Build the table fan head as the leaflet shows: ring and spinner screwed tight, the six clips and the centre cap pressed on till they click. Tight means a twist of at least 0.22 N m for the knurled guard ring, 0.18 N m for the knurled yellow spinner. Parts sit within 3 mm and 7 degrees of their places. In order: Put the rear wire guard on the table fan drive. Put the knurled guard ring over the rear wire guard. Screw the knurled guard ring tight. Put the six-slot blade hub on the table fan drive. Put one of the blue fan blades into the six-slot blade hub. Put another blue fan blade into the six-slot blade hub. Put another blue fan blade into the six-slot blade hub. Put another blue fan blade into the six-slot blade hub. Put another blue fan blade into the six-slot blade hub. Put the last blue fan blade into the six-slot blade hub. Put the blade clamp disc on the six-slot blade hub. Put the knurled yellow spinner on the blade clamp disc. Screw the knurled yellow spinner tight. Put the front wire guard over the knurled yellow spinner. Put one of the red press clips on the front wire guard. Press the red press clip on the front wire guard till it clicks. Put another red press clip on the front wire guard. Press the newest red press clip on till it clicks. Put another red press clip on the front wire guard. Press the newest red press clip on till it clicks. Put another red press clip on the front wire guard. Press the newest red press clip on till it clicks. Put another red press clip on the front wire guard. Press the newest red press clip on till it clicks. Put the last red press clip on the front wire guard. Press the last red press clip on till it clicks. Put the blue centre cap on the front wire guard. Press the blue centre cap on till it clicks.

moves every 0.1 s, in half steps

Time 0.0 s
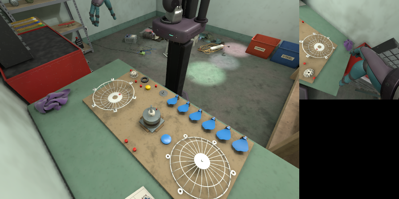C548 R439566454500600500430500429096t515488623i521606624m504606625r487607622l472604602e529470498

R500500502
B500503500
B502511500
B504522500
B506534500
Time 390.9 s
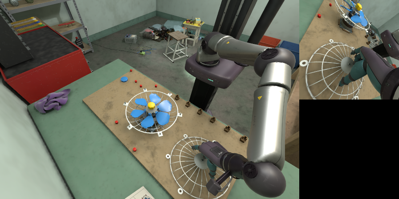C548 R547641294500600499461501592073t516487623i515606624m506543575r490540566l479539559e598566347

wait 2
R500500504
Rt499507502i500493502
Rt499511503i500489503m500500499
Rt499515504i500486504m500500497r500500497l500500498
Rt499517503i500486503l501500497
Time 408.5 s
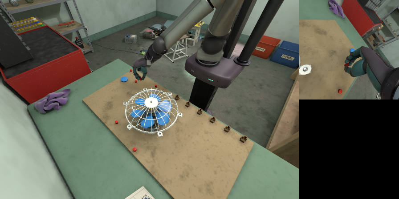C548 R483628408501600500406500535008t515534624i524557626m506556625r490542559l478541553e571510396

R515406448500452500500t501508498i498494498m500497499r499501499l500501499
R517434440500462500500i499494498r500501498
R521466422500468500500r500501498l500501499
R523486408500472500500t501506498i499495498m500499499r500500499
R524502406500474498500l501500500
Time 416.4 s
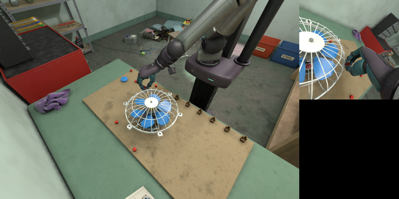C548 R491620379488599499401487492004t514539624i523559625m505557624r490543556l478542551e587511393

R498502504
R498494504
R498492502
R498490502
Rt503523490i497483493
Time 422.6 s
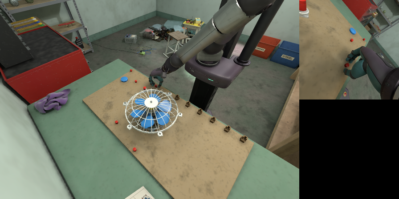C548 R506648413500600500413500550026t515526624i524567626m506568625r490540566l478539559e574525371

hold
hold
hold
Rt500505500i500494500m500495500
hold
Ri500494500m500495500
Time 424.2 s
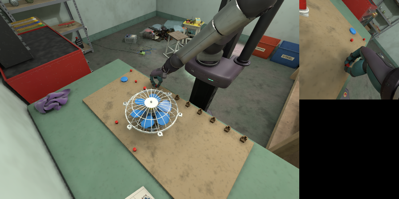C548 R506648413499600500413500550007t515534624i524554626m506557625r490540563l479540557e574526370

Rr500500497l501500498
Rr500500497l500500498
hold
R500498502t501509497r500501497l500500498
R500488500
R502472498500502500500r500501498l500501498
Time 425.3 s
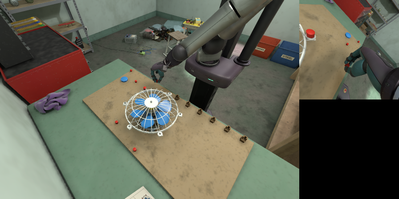C548 R508631407499600500418499557006t515534624i524554626m506557625r490542556l478541552e592516385

R527372432500538498500e595478578
R533400419500538498500e573500533
R538434403500534500500e552516497
R542468391500528500500e539528465
R542490385500524500500e527536450
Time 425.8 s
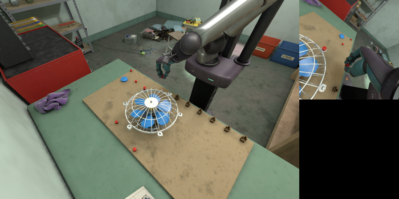C548 R514613392499600500433499575006t515534624i524554626m506557625r490542556l478542551e608515392

R538504395500520498500
R533510411500516498500
R525510434
R517508454
R508504476
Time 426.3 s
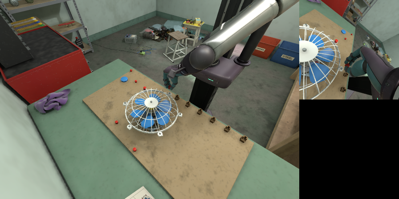C548 R521613373500600501443499582006t515534624i524554626m506557625r490542556l478542551e611521383

R504502490
hold
hold
hold
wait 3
R498512504498502502500
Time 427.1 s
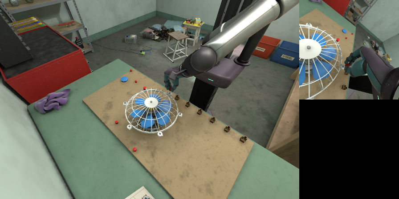C548 R522614370500600500443500582006t515534624i524554626m506557625r490542556l478542551e611522383

R498524504
R498528504
R500522502
R500516502
R500514504
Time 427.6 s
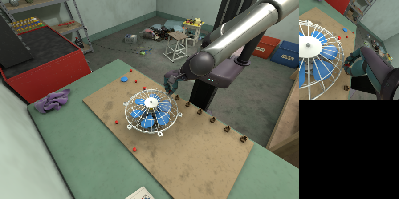C548 R521618370499600500444500583006t515534624i524554626m506557625r490542556l478542551e611523380

hold
hold
hold
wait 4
Rt500505499i499497499m500498499
Rt499500500i500499500m500499500
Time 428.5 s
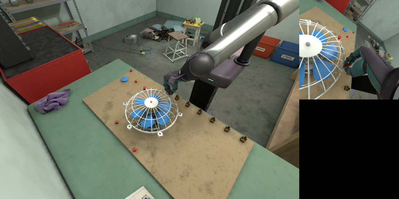C548 R521619370499600500444500583007t515534624i524554626m506557625r490542556l478542551e611524380

Rt500498500i500502500m500502500
Rt500496500i500504500m500504500
hold
Rt500498500
Rt500502500i500505500m500501500r500498503l500500502
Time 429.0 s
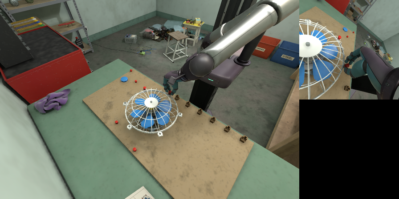C548 R521619370499600500444500583015t515529624i524558626m506561626r490542556l478542551e611524380

Ri499504500m500501500r500499506l501498505
Rl500499503
Rr500500503l501498505
R502500500502500502500r500500502
R504498498506500506500r500500502
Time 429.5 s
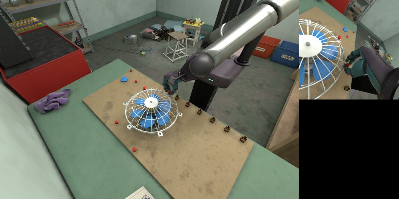C548 R521619370499600500444499583015t515532625i523562626m506562626r490540562l479539558e611524379

R504498496510500508500r500500502l500500502
R504498496512500508500r500500502
R502498498510500506500r500500502
hold
hold
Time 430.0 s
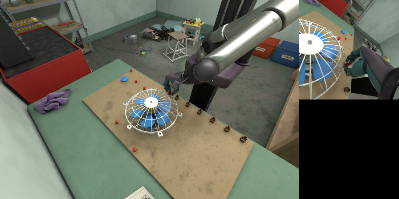C548 R522619370494600507444491582015t515532625i523562626m506562626r490540565l478539560e614528377

hold
Rt500505500i500493500m500495500
hold
Rt500505500i500492499m500494500
Rt500502499i500496498m500498499
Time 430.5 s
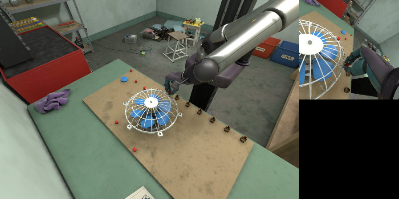C548 R522619370494600507444491582008t515535625i524558627m506558626r490540566l478539560e614528376

Rt501512496i499492497m500494497r500500499l501500499
Rt502522491i497489495m500490494r500500497l501500497
Rt503527488i496486494m499487493
Rr500500497l501500497
Rt503525489i497485494r500500497l501500498
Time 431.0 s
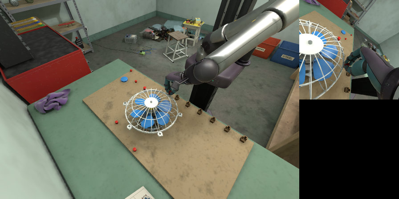C548 R522619370494600507444491582004t515538624i523557626m505557625r490540563l479539557e614528376

Rl501500498
Rm501488494r500501497l500500498
R500500504
Rr500501497l500500498
hold
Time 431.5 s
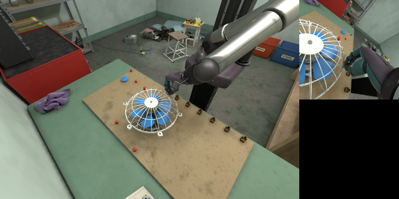C548 R522619370494600507444491582004t516538624i524557626m506557625r490541559l479539554e614528376

hold
R500502502r500501498l500501499
R500508502
R500512502
R502514502r500501499l500501499
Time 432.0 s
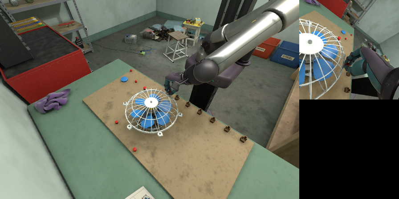C548 R522620370494600507444491582004t516538624i524557626m506557625r490542556l478540552e614528376

R502512504496500504500
R502512504494500506500
R500510504492500500500
R496510504494498490500
R496510500502500486500
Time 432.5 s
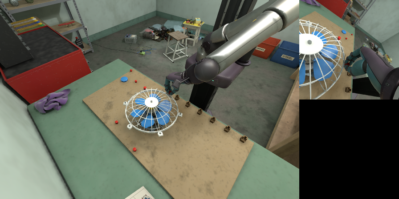C548 R522620370492600504444492582004t516538623i524557626m506557625r490543556l478541551e614527377

R496510498512500490500
R500510498516500502500
R502508498512500510500
R504510502502500508500
R500508504492500502500
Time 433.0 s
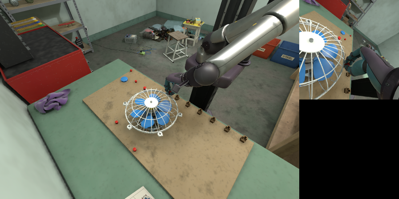C548 R522620370493599510444487582004t516538623i525557626m506558625r490543556l478541551e615530374

R500502506t501523490i496485494
R498496504
R500492504498500498500
R500490504
hold
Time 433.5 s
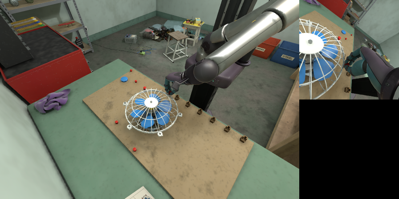C548 R522620370494600507444491582004t515538623i524557626m506558625r490543556l478541551e614528377

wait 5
Rt501512496i498492497m500494497
Rt500501500i500499500m500499500
Rt500498500i500502500m500502500
Rt500497500i500504500m500504500
Rt500494500i500510500m500507500r500499502l500499501
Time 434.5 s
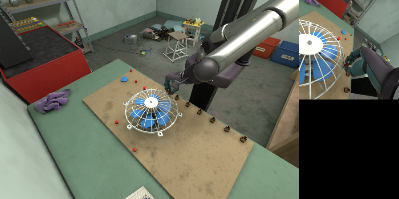C548 R522619370494600507444491582009t515535624i524559626m506559625r490543556l478541551e614528377

Rt500493500i499507499r500498506l501497503
Rt500496500i499503499m500503500r500498506l501498505
Rr500498504
Ri500499500r500500504
Rl500500502
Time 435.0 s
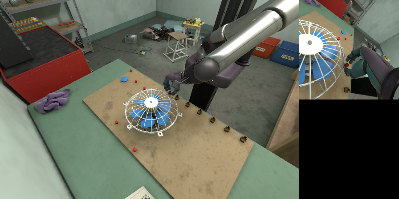C548 R522619370494600507444491582021t515529624i523565625m506565625r490540563l479539556e614528377

R500494502m501500500r500501503
R500486502r500500502l500500502
R500476502
R500474502l500500502
R500478504
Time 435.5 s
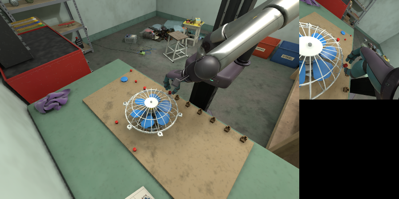C548 R522616370494600506444491582021t515529624i523565625m507565625r490540566l478539559e615526378

R500486504
hold
hold
hold
R486498518500494500500t500497500i500502500m500502500
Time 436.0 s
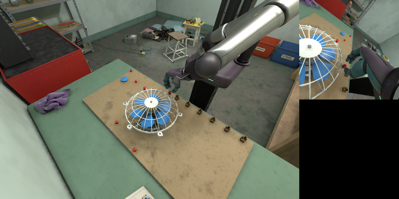C548 R522614370494600507444491582021t515529624i523565625m507565625r490540566l478539560e615526379

R469498538500488500500
R443496567498474498500
R423494591498462498500
R406494609498448496500
R400496616498438498500
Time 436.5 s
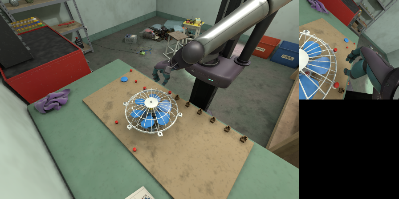C548 R508613385495600504426493567026t515526624i523567625m507567625r490540566l478539560e608519385

R400498618498432496500
R406502613498430498500
R425508591498440498500
R443514569498452500500
R457518551498462500500
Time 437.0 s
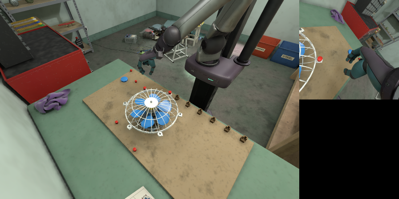C548 R493614403497600501405497532026t515526624i523567625m507567625r490540566l478539560e589507402

R463518545500468500500
R467518539500470500500
R471518532500476500500
R478520526500480500500
R480522522500482500500
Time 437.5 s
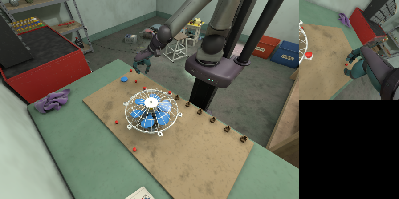C548 R486619411497600500401497511026t515526624i523567625m507567625r490540566l478539560e577505411

R482522522500482498500
R482522522498484498500
R484522522498484498500
R484522522500484500500
R484524522500482500500
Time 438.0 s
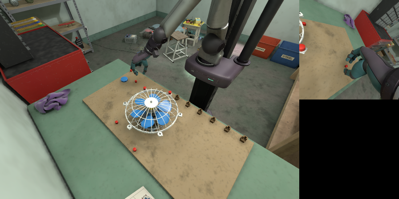C548 R482624415499600500400499499026t515526624i523567625m507567625r490540566l478539560e567505420

R482530524500482500500
R478536528500480500500
R478542530500480498500
R476546530498478498500
R475550532498478498500e431528565
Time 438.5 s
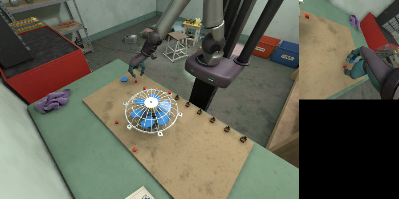C548 R477632420500600500401500484026t515526624i523567625m507567625r490540566l478539560e555507432

R471556534498478500500e427534563
R473554532500482500500
R478546528
R486528518
R494514510
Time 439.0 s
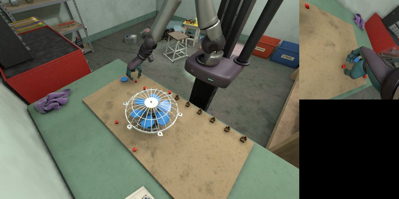C548 R472641425500600500403500475026t515526624i523567625m507567625r490540566l478539560e542513441

R500504504
R502500502500500500500
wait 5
R502498500
R502498498
hold
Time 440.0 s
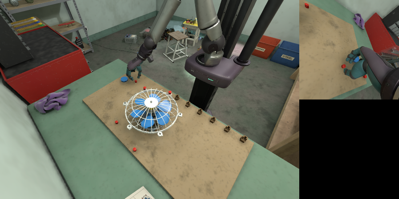C548 R472642425500600500403500474026t515526624i523567625m507567625r490540566l478539560e541514441

hold
hold
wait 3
R502512502
R504526502
R504536502
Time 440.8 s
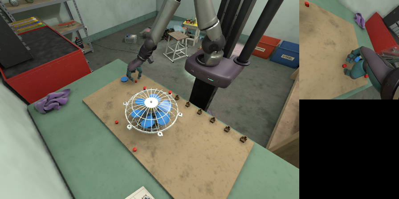C548 R472644425500600500403500474026t515526624i523567625m507567625r490540566l478539560e540515440

R504534500
R502522500
hold
hold
hold
Rt500505500i500495500m500494500
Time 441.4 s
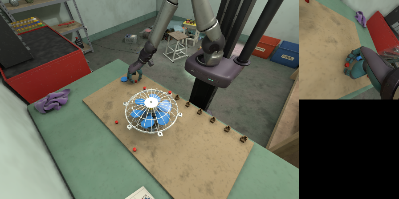C548 R473648425500600500403500474026t515526624i523567625m507567625r490540566l478539560e536517437

hold
Ri500495500m500494500
Rt500504500i500495500m500494500
Ri500495500m500494500
Rt500504500i500494500m500494500
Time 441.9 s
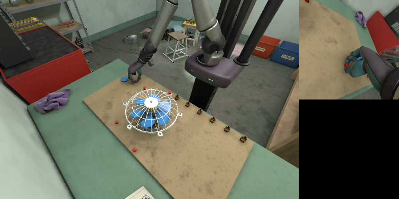C548 R473648425500600500403500474010t515532624i524559626m507557626r490540566l478539560e536517437

Rt500502500i500494499m500494499
Ri500499499m499498499
Rt501508498i499498499m499498498r500500498l501500498
Rt501511497i499498499m499497498r500500497
Rt501509497l501501497
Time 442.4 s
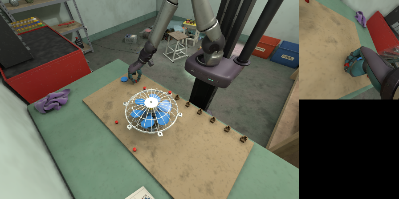C548 R473648425500600500403500474007t515534624i524558626m506555625r491540564l479539558e536517437

Rt501508497i499494498m500496498r500500497
Rr500500497l501500497
Rl500500498
Rm500496499r499500497l500500498
Rl500500498
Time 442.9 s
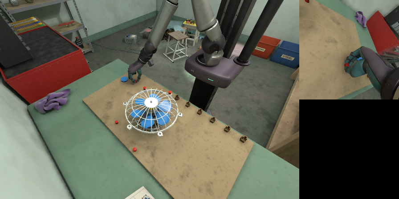C548 R473648425500600500403500474007t515534624i524557626m506554625r490540560l479540554e536517437

Rt500508498m500497499r500501497l500501498
R502492500
R502480496500498500500
R500460486500494500500r499501499l500501499
R501438468498488500500
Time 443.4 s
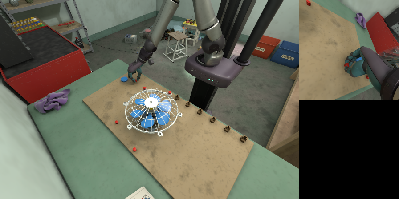C548 R473646424500600500404500473007t515534624i524557625m506554625r490541557l479541552e538515439

R499424458498482500500
R497420454500478500500r500501499l500501499
R495422458502478502500e550506609
R495424458500478502500e542512597
R495418444500470500500e531522593
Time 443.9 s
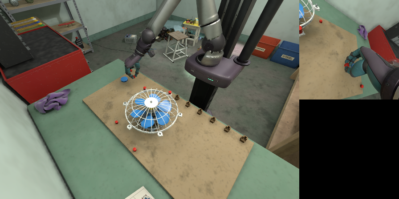C548 R472629415500600501409500459007t515534624i524557625m506554625r490542556l478542551e549514457

R495404424498458500500
R492402398498446500500
R490416374498440500500
R488444354498438500500
R489472342500440500500
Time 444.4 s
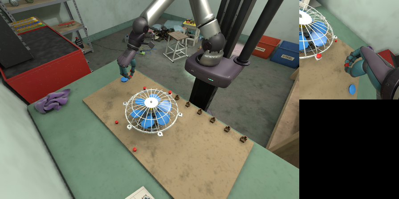C548 R470613392500600500431500428007t515534624i524557625m506554625r490542556l478542551e545523472

R489492342500446500500
R490502348500454500500e387560446
R490506364498466500500e403552440
R494508386498474500500
R495506412498484500500
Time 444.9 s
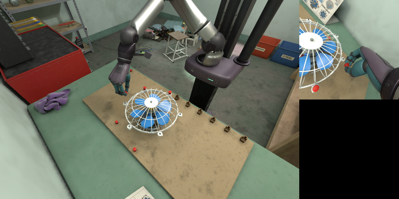C548 R467613363501600500454501411007t515534624i524557625m506554625r490542556l478542551e523535462

R497506438500490500500
R499502460
hold
hold
hold
hold
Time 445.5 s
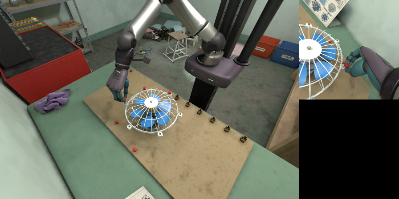C548 R467614356501600500457501410007t515534624i524557625m506554625r490542556l478542551e518537456

Rt502508498i499494498r500501500
hold
hold
R500510500498500502500
R500520500
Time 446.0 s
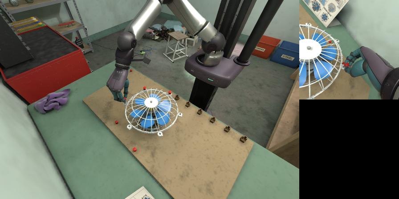C548 R467615356500600500457500410007t515534624i524557625m506554625r490543556l478542551e518537456

R500524502498500502500
R500520502
R502516500
R502514500
hold
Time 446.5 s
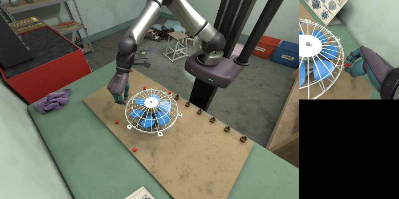C548 R466619356500600499457499410007t515534624i524557625m506554625r490543556l478542551e517538455

hold
hold
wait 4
Rt500504499i499497499m500499500
Rt500501500i500499500m500499500
Rt500498500i500502500m500502500
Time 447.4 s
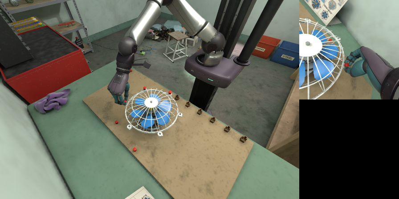C548 R466619356500600499457499410008t515533624i524557626m506555626r490543556l478542551e517538455

Rt500496500i500504500m500504500
hold
Rt500498500
Rt500501500i500502500m500504500r500498503l501498502
Rr500499503l501497504
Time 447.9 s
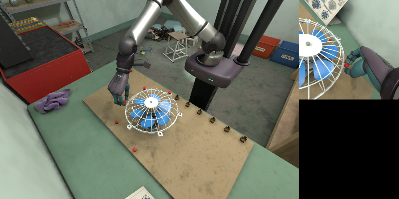C548 R466619356500600499457499410016t515530624i524562626m506560626r490542558l478541552e517538455

Rr500498507l500499504
Rr500500504l500499503
R502498502496500502500r500500504
R504498506492500504500r500500502l500500502
R506498508488500506500r500500502l500500502
